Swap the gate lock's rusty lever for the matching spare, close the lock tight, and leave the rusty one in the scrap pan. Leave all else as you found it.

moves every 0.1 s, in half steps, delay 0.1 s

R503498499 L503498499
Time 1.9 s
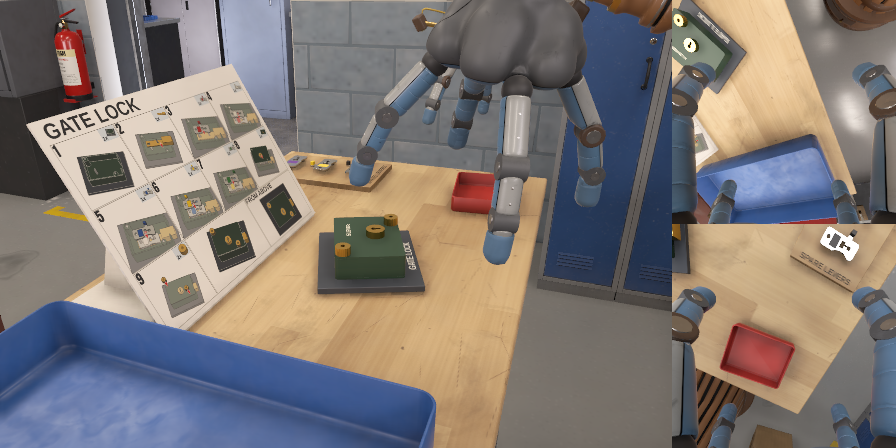C524 R557564514483598498562512578196t500390679i609500679m500609679r391500679e665518478 L534547376490599512599511498195t500610679i610500679m500390679r390500679e638514349

B503499500
B509497500
B518495500
B527493500
B535491500
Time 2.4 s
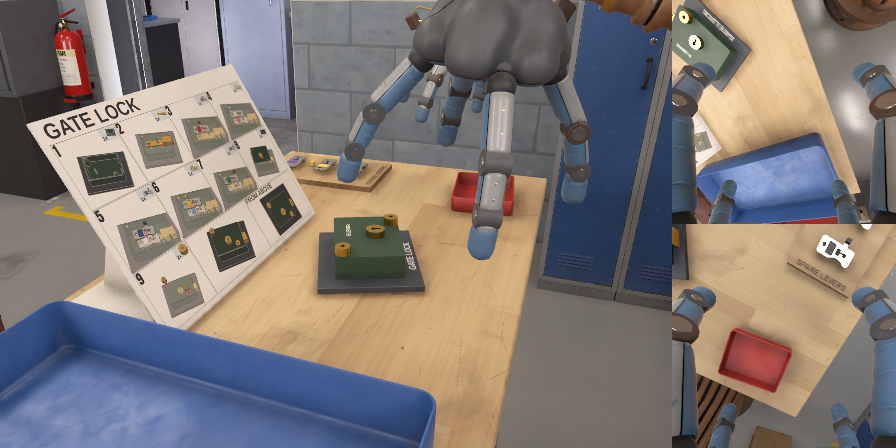C524 R551564516482598498562512578196t500390679i609500679m500609679r391500679e657517481 L528547379489599512599511498195t500610679i610500679m500390679r390500679e630514352

B540489499
B543488499
B545487500
B544488500
B540489500
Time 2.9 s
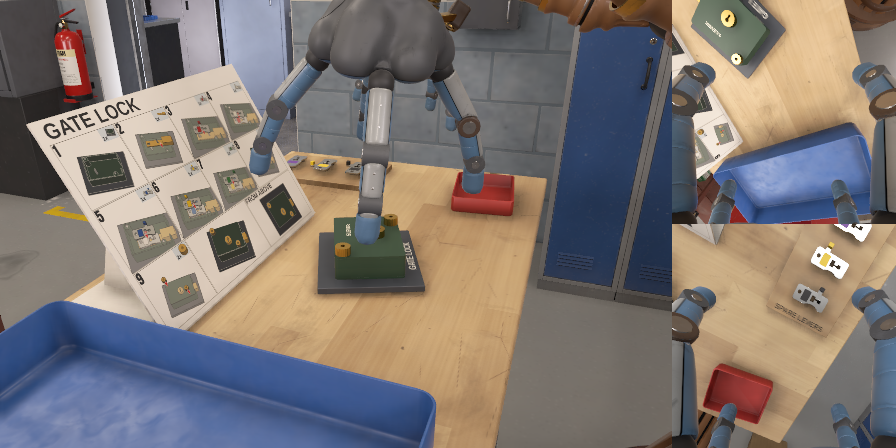C524 R527564526483598498562512578196t500390679i609500679m500609679r391500679e635517490 L504547388490599512599511498195t500610679i610500679m500390679r390500679e608514361

B536490500
B530491500
B522494499
B513497500
hold
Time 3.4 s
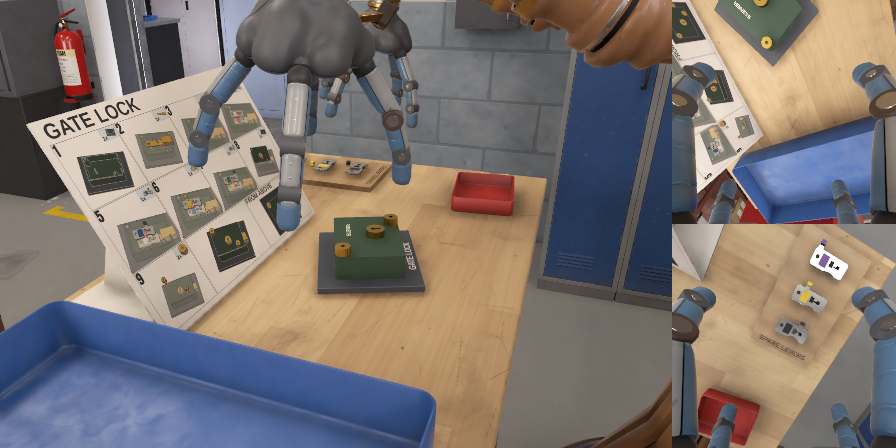C524 R513564531483599498562512578196t500390679i609500679m500609679r391500679e621518495 L490547394490599512599510498195t500610679i610500679m500390679r390500679e594514366

hold
hold
hold
hold
hold
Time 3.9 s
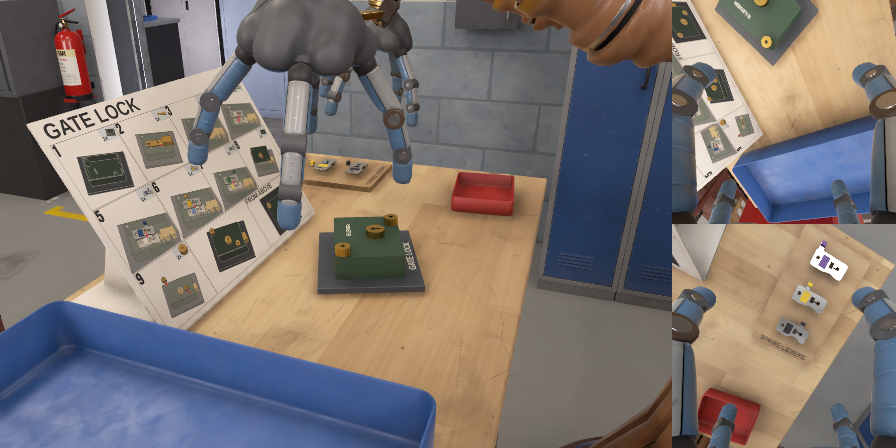C524 R514564531483598498562512578196t500390679i609500679m500609679r391500679e621517495 L490547393490599512599511498195t500610679i610500679m500390679r390500679e594514366

hold
hold
hold
R503498491t500504500i496500500m500496500r504500500 L506498481501496504500
R502500482t500509500i491500500m500491500r509500500 L506498462499492510500
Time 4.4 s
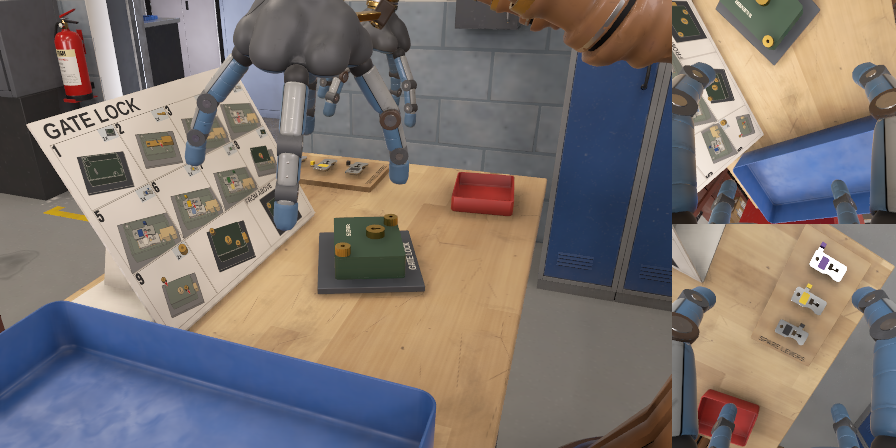C524 R513564530483598498562512578196t500392679i608500679m500608679r392500679e621518495 L490547392488599512599512499195t500610679i610500679m500390679r390500679e595515366

R503500472501502498500t500511500i489500500m500489500r511500500 L510498440497488516500
R505500466t500509500i489500500m500489500r511500500 L512496422495484521500
R506502456501502498500t500507500i489500500m500489500r511500500 L514498408496482524500
R507502449499504497500t500506500i489500500m500489500r511500500 L514498403495480526500
R506502445499504496500t500506500i489500500m500489500r511500500 L514498401495478528500
